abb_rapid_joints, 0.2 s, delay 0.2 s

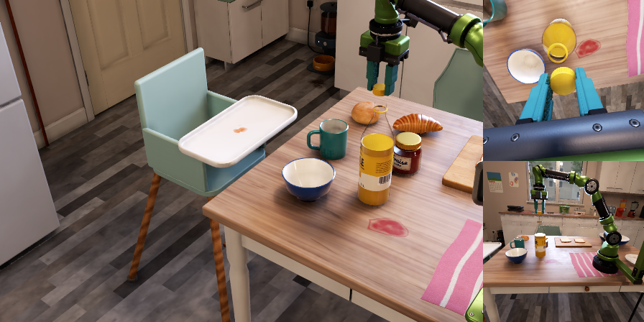R joints 14 27 -2 55 -40 121 -146, 452 -119 331, 0 0 -100, -100 2 0, 33. Camera -109 1012 990, 54 -62 -57, -77 -63 -6
MoveAbsJ [13.5,26.8,-2.3,55.5,-40.3,121.1,-145.8], vmax, fine, tool0;
g_MoveTo 32.6;

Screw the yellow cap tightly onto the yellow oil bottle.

MoveAbsJ [13.9,27.4,-2.2,55.2,-39.8,120.1,-146.2], vmax, fine, tool0;
g_MoveTo 0.0;
